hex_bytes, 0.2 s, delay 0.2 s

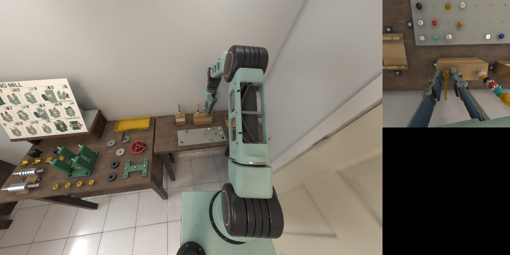R 124 636 645, 0 100 0, -93 0 -36, 23. Base. Camera 734, 0 79 62, 100 0 0

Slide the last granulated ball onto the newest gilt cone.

94081B81E800800800C6F800800800
